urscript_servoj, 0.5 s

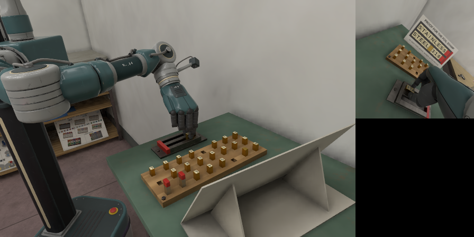R joints 91 30 -90 94 54 -104 107, 609 -114 36, 1 -3 -100, 66 -75 3, 3, tips 15 33 125, 16 58 126, 6 44 66, -10 42 59, -21 41 53. Torso joints 547. Camera 738 -672 353, -24 87 -43, 97 23 -9
servoj([1.5810, 0.5189, -1.5783, 1.6327, 0.9455, -1.8188, 1.8743])
rq_move(247)
set_thumb([0.015, 0.033, 0.125])
set_index([0.016, 0.058, 0.126])
set_middle([0.006, 0.044, 0.066])
set_ring([-0.010, 0.042, 0.059])
set_little([-0.021, 0.041, 0.053])
set_torso([0.547])

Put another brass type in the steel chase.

servoj([1.5983, 0.5117, -1.5651, 1.6065, 0.9548, -1.8253, 1.8461])
rq_move(234)
set_thumb([0.015, 0.031, 0.125])
set_index([0.015, 0.063, 0.126])
set_middle([0.006, 0.043, 0.071])
set_ring([-0.010, 0.042, 0.061])
set_little([-0.021, 0.041, 0.056])
